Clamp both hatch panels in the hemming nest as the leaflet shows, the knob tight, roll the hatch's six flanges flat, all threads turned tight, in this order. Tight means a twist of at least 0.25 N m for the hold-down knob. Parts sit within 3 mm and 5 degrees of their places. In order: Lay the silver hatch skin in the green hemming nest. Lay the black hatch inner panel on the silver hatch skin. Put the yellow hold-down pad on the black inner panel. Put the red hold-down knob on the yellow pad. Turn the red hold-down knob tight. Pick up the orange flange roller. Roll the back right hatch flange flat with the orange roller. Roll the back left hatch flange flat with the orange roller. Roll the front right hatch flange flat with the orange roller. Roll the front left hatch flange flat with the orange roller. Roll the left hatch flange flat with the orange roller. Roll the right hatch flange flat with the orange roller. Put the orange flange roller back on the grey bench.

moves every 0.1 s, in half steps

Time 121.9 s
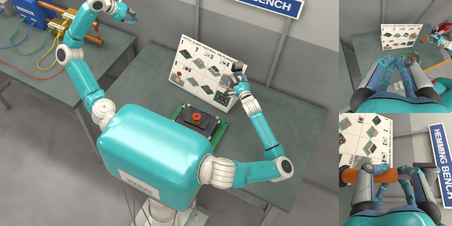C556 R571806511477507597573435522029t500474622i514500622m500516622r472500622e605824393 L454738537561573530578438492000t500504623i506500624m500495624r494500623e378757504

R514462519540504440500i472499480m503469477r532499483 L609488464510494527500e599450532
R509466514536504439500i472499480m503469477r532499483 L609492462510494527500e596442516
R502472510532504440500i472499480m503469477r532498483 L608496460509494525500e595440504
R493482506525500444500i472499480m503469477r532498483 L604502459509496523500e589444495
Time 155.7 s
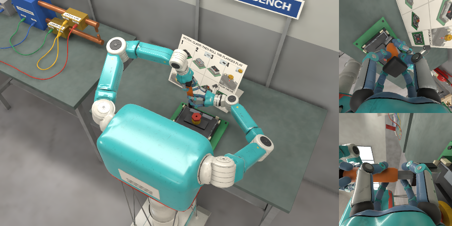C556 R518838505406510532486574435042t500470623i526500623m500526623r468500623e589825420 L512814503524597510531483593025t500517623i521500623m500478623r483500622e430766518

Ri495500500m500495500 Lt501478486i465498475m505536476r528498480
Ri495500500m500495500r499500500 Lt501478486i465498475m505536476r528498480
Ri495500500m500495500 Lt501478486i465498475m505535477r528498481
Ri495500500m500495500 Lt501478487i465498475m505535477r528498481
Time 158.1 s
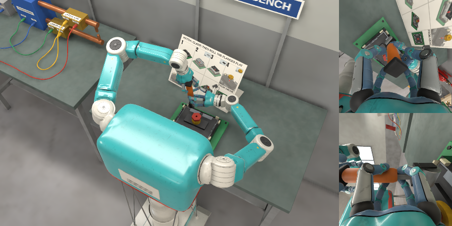C556 R518838505406510532486574435028t500474622i514500622m500515622r472500622e589825420 L512814503524597510531483593058t500535623i535500623m500464623r466500623e430766518

Li501500500
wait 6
Ri471501479m501469478r530501484
L499494496
L497490497
Ri471501479m501469478r530501484 L497482497
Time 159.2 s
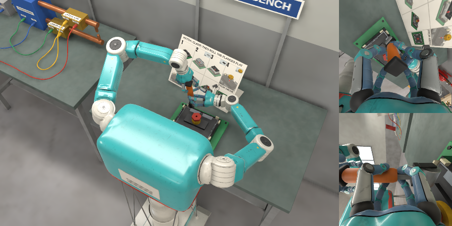C556 R518838505406510532486574435028t500474622i514500622m500515622r472500622e589825420 L512813503524597510531483593058t500535623i535500623m500464623r465500623e430766518

Ri471501479m501469478r530501484 L495474497
Ri471501479m501469478r530501484 L493466497
Ri471501479m501469478r530501484 L491460498
Ri471501479m501469478r530502484 L491456496
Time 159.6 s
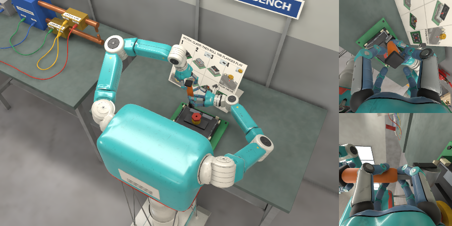C556 R518838505406510532486574435028t500474622i514500622m500515622r472500622e589825420 L511806503524597510531483593058t500535623i535500623m500464623r465500623e429762517

Ri471501479m502469478r530502484 L493460495
Ri471501479m502469478r530502484 L495468497
Ri471501479m502469478r530502484 L495476497
Ri471502479m502469478r530502484 L495482497
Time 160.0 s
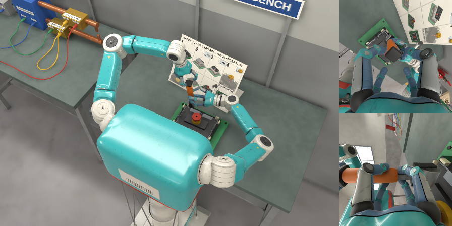C556 R518838505406510532486574435028t500474622i514500622m500515622r472500622e589825420 L510800503524597510531483593058t500535623i535500623m500464623r465500623e428759517

Ri471502479m502469478r530502484
Ri471502479m502469478r530502484
Ri471502479m502469478r530502484 L500498498
Ri471502479m502469478r530502484
Ri471502479m502469478r530502484
Ri471502479m502469478r530502484
Ri471502479m502469478r530502484 L497498497
Ri471502479m502469479r530502484
Ri471502479m502469479r530502484
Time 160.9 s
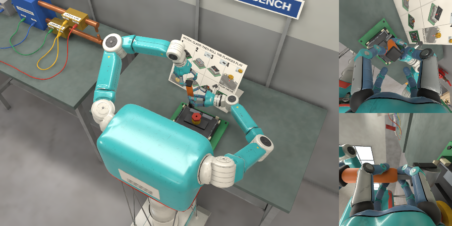C556 R518838505406510532486574435028t500474622i514500622m500515622r472500622e589825420 L510800503524597510531483593058t500535623i535500623m500464623r465500623e428759516

Ri471502479m502469479r530502484
Ri471502479m502469478r530502484 L500498498
Ri471502479m502469478r530502484 L499498496t500497500i498500500m500502500r503500500
R503490493504500499500i471502479m502469478r530502484 L502492491t500495500i495500500m500504500r505500500
R508480488505502497500i471502479m502469478r530502484 L504482483t500495500m500504500r505500500
R516468480511508496500i471502479m502469478r530502484 L510474469500504498500t500495500i496500500m500504500r505500500
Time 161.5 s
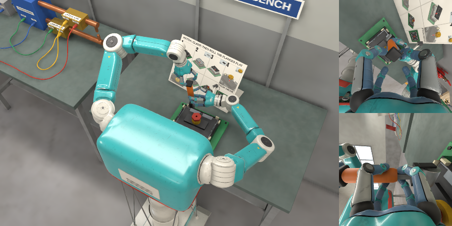C556 R519837504406511532487576436028t500474622i514500622m500515622r472500622e591824419 L510798501524597510531483593051t500531623i532500623m500467623r468500623e429758516

R523456473519512492500i471502479m502469478r530502484 L515468454497510497500t500495500i496500500m500504500r505500500
R533452464524514489500i471502479m502469478r530503484 L519466437494520493500t500495500i496500500m500504500r505500500
R542450456530516487500i471502479m502469478r530503484 L523470426494528489500t500495500i496500500m500504500r505500500
R543456454530516487500i471502479m503469478r530503484 L521480424491532488500t500495500i496500500m500504500r505500500
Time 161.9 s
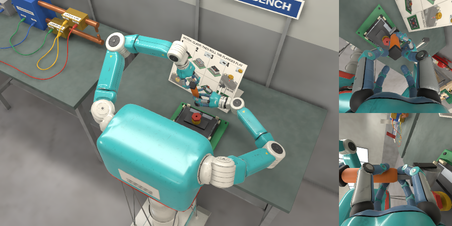C556 R526828497411512544487587451028t500474622i514500622m500515622r472500622e600821408 L514792489530595503543484589040t500525623i528500623m500471623r474500623e433756515

R538466459527516490500i471502479m503469478r530503484 L517490429491532486500t500495500i496500500m500504500r505500500
R528478469523512491500i471502479m503469478r530503484 L513498444493526487500t500495500i496500500m500504500r505500500
R518488478515508493500i471502479m503469478r530503484 L508502461496518491500t500495500i496500500m500504500r505500500
R509490486509504496500i471502479m503469478r530503484 L503502477499510494500t500495500i496500500m500504500r505500500
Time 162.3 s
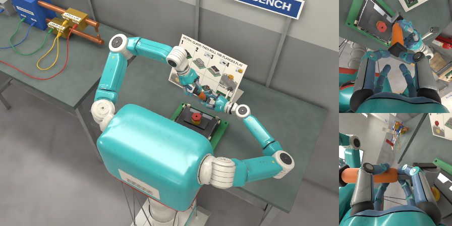C556 R532824491416510554491594467028t500474622i514500622m500515622r472500622e606820397 L518792477538592492558484580030t500519623i524500623m500476623r479500623e436759515

Ri471502479m503469478r530503484 L500500490500504498500t500495500i496500500m500504500r505500500
Ri471503479m503469478r530503484 Lt500495500i496500500m500504500r505500500
Ri471503479m503470479r530503484 Lt500495500i496500500m500504500r505500500
Ri471503479m503469479r530503484 Lt500495500i495500500m500504500r506500500
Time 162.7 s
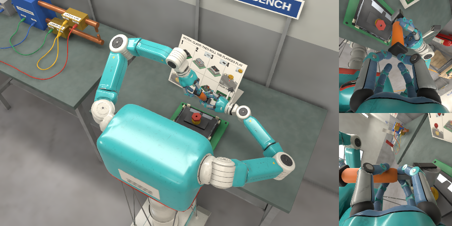C556 R533824490417510554491595469028t500474622i514500622m500515622r472500622e606821396 L518792476538592491559483579021t500514623i520500623m500479623r484500623e436759515

Ri471503479m503469478r530503484 Lt500495500i495500500m500504500r506500500
Ri471503479m503469478r530503484 Lt500495500i495500500m500504500r506500500
Ri471503479m503469478r530503484 L498496498t500495500i495500500m500505500r506500500 B497500503
Ri471503479m503469478r530503484 Lt500494499i495500500m500505500r506500499 B487500513
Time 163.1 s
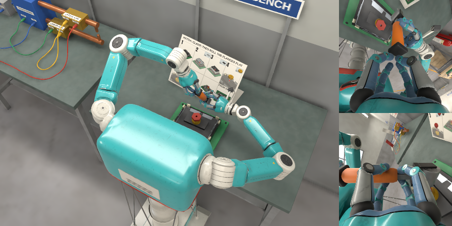C556 R533824490416510554491594468028t500474622i514500622m500515622r472500622e606821396 L518792476538592491559484579010t500508624i514500623m500484623r490500624e436759515

Ri471503479m503469478r530503484 Li495500500m500505500r507500499 B474499529
R492492490i471503479m503469478r530503484 Lt500496499i495500500m500505500 B461499542
Ri471503479m503469478r530503484 Li495500500m500505500 B450500552
R497496497i471503478m503469478r530503484 L497496495t500497499i494500499m500505500 B444501562
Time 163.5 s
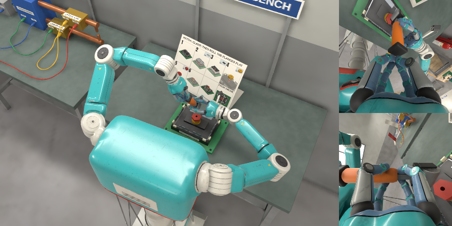C556 R517824480412510546494594468028t500474622i514500622m500515622r472500622e600821394 L504792465539592495551483585002t500506624i510500624m500490623r492500625e419759495

Ri471503478m503469478r530503483 Li493500499m500505500 B443501570
Ri471503479m503469479r530503484 Lm500506500 B446502572
Ri471503479m503470479r530503484 Lt500495498i494500497m500505498r508500496 B453503569
Ri471503479m503470479r530503484 Lt500487493i483500489m500515490r519500489 B464504563
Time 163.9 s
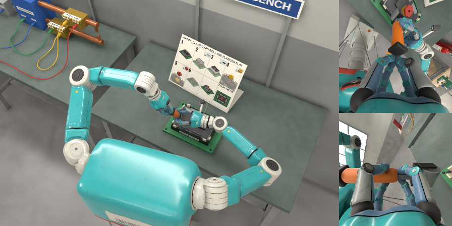C556 R497824464406510534498595467028t500474622i514500622m500515622r472500621e591821389 L486792447539592500539483590000t500506624i508500625m500492625r492500625e398759466

Ri471503478m503469478r530503484 Lt500480486i472500479m500525480r530500478 B478505552
Ri471503478m503469478r530503484 Lt500474479i465500469m500533470r537500467
Ri471503479m503470479r530503484 Lt500474480i466500470m500531472
Ri471503479m503470479r530503484 Lt500475481r536500468
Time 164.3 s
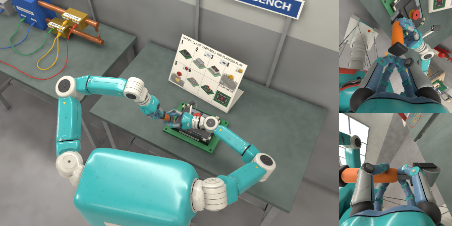C556 R487824462404510526501595467028t500474622i514500622m500515622r472500621e587821395 L478792443539592503532483593000t500504623i506500623m500495622r494500624e388759455

R505494493i471503478m503469478r530503484 L505496493m500530473
Ri471503478m503469478r530503484
R499494496i471503478m503470478r530503484
Ri471503479m503470479r530504484
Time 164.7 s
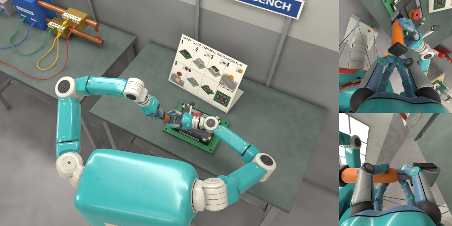C556 R487823461404510525501595467028t500474622i514500622m500515622r472500621e587821395 L478792443539592504531483594000t500504623i506500623m500495622r494500624e388759454

Ri471503479m503470479r530504484
Ri471503478m503469478r530504484
Ri471503478m503469478r530504484
R503496497502502502500i471503478m503470478r530504484 L503498495 B500500500
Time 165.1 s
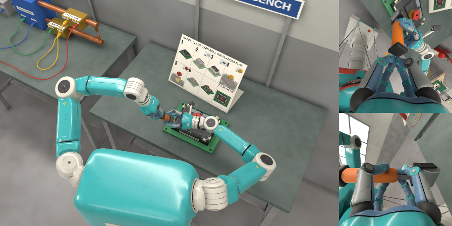C556 R487823461404510525501595467028t500474622i514500622m500515622r472500621e587821395 L477792443539592504531483594000t500504623i506500623m500495622r494500624e388759454

R511498494510504506500i471503479m503470479r530504484 L514502487
R519498482517508511500i471503478m503470478r530504484 L524504468500502500500
R531504475526512515500i471503478m503469478r530504484 L537512451502506498500
R543516472532518516500i471503478m503469478r529504484 L543526442501512494500
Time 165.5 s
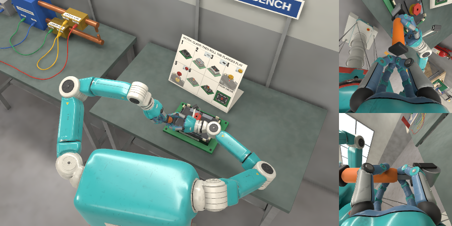C556 R491825459405500531493597479028t500474622i514500622m500515622r472500621e587830386 L482794437540592503533483593000t500504623i506500623m500495622r494500624e393759454

R552530464537522510500i471503479m503470479r529504484 L543550433499518488500
R557548461537524502500i471504479m503470479r529504484 L537576433501524485500
R557568461533524493500t500521490i471504479m504470479r529504484 L526598441502528481500
R554578464529524484500i471504479m504470479r529504484 L516608452504532479500
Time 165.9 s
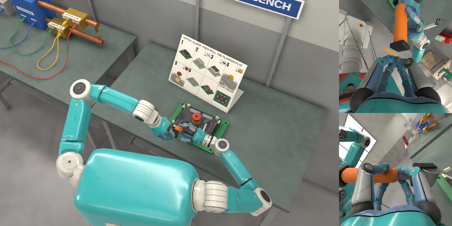C556 R504836451411488545490599506028t500474622i514500622m500516622r472500621e582846363 L491810424549587496545478586000t500504623i506500623m500495622r494500624e400770457

R550578467524522480500i471504479m504470479r529504484 L510610459504532479500
R544568474521518483500i471504479m504470479r529504484 L505596468506530478500
R534554485516514486500i471504479m504470479r529504484 L504578481506526478500
R524538497510510490500i471504479m504470479r529504484 L505556497504522483500e477554497
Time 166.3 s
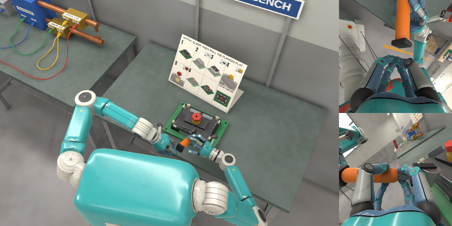C556 R514852446417492555505597522028t500474622i514500622m500516622r472500621e576852347 L493831418561578487558467574000t500504623i506500623m500495622r494500624e397790458

R516524507i471504479m504470479r529504484 L509538512503516487500
R513512512i471504479m504470479r529504484 L513522522503508493500
R512508516i472504481m504470479r530504484 L513516524502504498500
R512508520i473504481m504470479r530504484 L513512524
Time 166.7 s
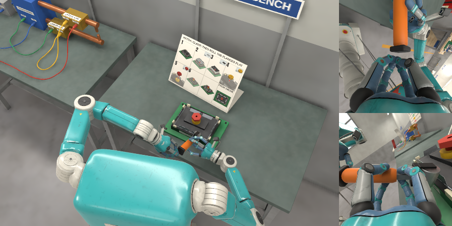C556 R515855446417492556507597525028t500474622i514500622m500515622r471500622e574853347 L495837420565574484562461569000t500504623i506500623m500495622r494500624e394795457

R515508521t500522489i471500478m500469477r531500484 L513510522
R517510521 L510508518
Li467500471
hold
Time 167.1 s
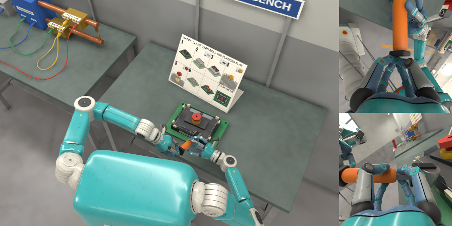C556 R515855446417491555507597525027t500474622i513500621m500515622r471500622e574853348 L497839422565574483562461568000t500504624i505500623m500495622r494500624e395796457

hold
R517508523 L511506522
R518508525 L512508526
R520508528 L515510530i468500472
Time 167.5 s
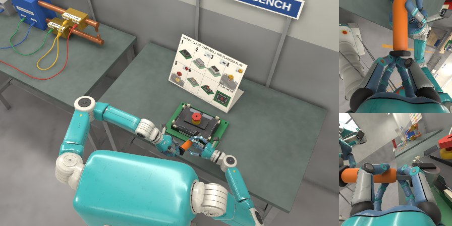C556 R515855446417491555507597525027t500474622i513500621m500515622r471500622e574853348 L497839422565574483562461568000t500504624i505500623m500495622r494500624e395796457

R521508530 L515512532
R523508532 L515512534
R523508532 L516512535
R523508532
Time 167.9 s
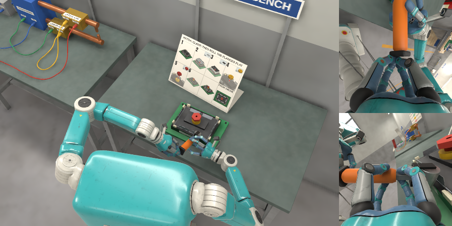C556 R516856447417491555507597525027t500475622i513500621m500515622r471500622e574853349 L497839423565574482563461568000t500504624i505500623m500495622r494500624e395796457

R521508530 L515508534
R519508533493504504500 L516502535
R520506537485504507500 L517492541
R519504539474504512500 L522476555
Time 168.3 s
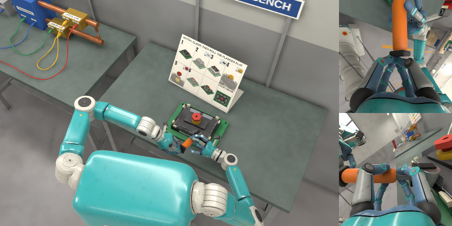C556 R517855449417491555504597522027t500475622i513500621m500515622r471500622e574853351 L498838425565574482562461568000t500504624i505500623m500495622r494500624e395795457

R519502543463504518500 L526462566
R520502547456504522500 L536458580
R521506549450504525500 L542460591
R519512551447504528500 L546468601
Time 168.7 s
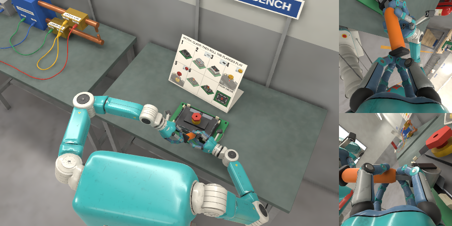C556 R519851454419494558489599495027t500474622i514500621m500515622r471500622e580848355 L502826435565574482562461568000t500504624i505500622m500495622r494500624e397788458

R517518550445502528500 L549478606500496502500
R514524546444502526500 L550494608
R511530543444500526500 L551508606
R508534537448500525500 L549522596
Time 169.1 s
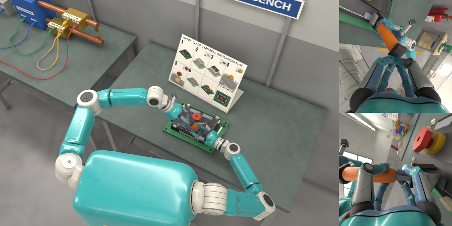C556 R522848462421498561469587462027t500473622i514500621m500514621r472500622e586842363 L510816453566573483561460568000t500504624i505500622m500495622r494500624e404785458

R504538530452500523500 L547534584
R498540521459498519500 L539544569i469500473m500530474
R495540513466496515500 L532550553
R491540504476496511500 L523552532
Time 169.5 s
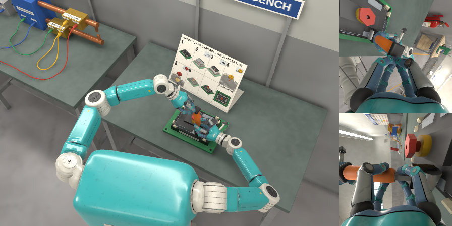C556 R525849468422504562457570442027t500473622i514500621m500514621r473500622e590836369 L516815467567573484560459568000t500505624i504500622m500495622r494500624e412785456

R487540499 L518552517
R487540495491496504500
hold
hold
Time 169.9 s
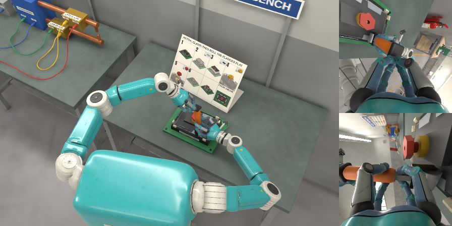C556 R526849469422505562456566439027t500473622i514500621m500514621r473500622e591834370 L517815469567573485560459568000t500505624i504500622m500495622r494500624e414785456

hold
R484534491 L513538501
R484526491 L513522501
R486512491 L513498501
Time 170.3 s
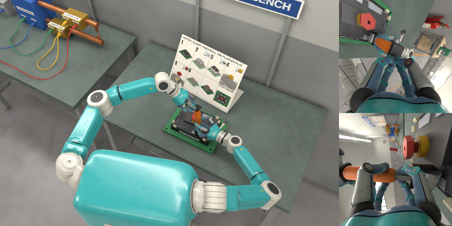C556 R525848469422506562456566439027t500473622i514500621m500514621r473500622e591834370 L517815469566574485561460568000t500505624i505500622m500495622r494500624e414784456

R485496489499496504500 L510474498
R479478486507496503500 L501452485
R483462487514498499500e499498496 L485440466t500475480i467500471
R477452487528498496500e492510493 L468446446
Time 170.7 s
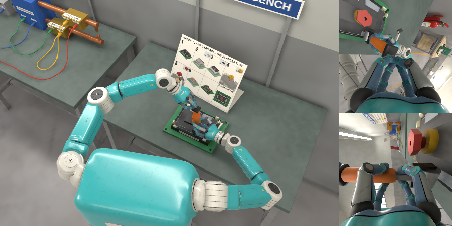C556 R522845467421503561458569441027t500473622i515500621m500514621r473500621e591834369 L517807466565574483562461569000t500504624i506500623m500495622r494500624e413779456

R468456482540500494500 L454454428
R457464479551502491500 L442470410
R452470476561504487500 L433484398
R447486473562506483500 L422510396
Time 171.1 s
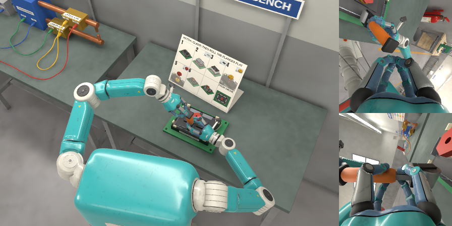C556 R514838463421487559463588470027t500474622i514500621m500514621r473500621e583844365 L505800448565574484562461568000t500504624i506500623m500495622r494500624e399773457

R445502471559508477500 L416536404
R445526473553508470500 L409570419
R447544474547508463500 L408598434
R454554477539508463500 L418610450
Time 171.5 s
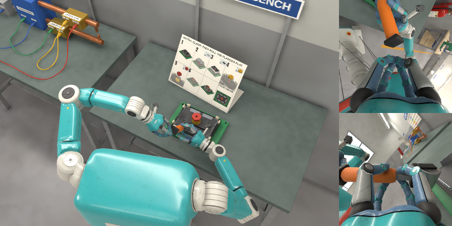C556 R502844458420482557484598509027t500474622i514500621m500514621r473500621e569855360 L486815431565574484561461569000t500504624i506500623m500495622r494500624e381779457

R461552480530506467500 L435602465e440558488
R472540485521504473500 L457580479e457548489
R483524489513502483500 L475554489e474538491
R490510494507500492500 L489528496e489518496
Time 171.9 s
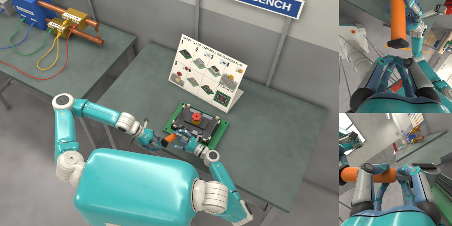C556 R496854454419488557504597526027t500474622i514500621m500514621r473500621e564858357 L476833426565574484561461569000t500504624i506500623m500495622r494500624e372790455

hold
R500496498500500498500 L502496498500500500500
hold
hold
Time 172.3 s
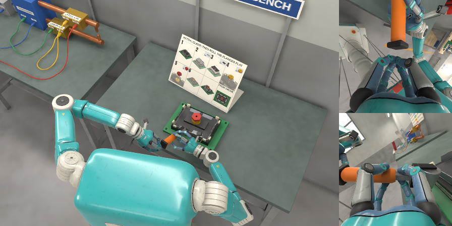C556 R496854454418489557505596526027t500474622i514500621m500514621r473500621e564858357 L476834426565574484561461569000t500504624i506500623m500495622r494500624e371790455

R500496500502500502500i470501478r529501485 L500498500
R503500503503498503500 L503498503
R505504505 L506500507
R506506509503496503500 L510500508
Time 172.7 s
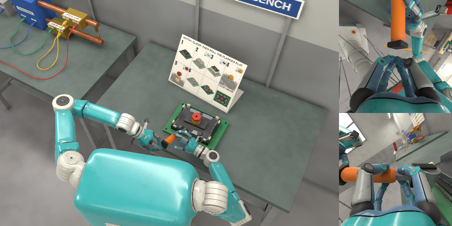C556 R496855455418487556504596527027t500474622i514500621m500514621r473500621e563859357 L476834427565574484562461569000t500504624i506500623m500495622r494500624e372790455

R507508513 L510500510
R507508515503498503500 L511500514
R507506513 L512504516
R512508518 L512506516
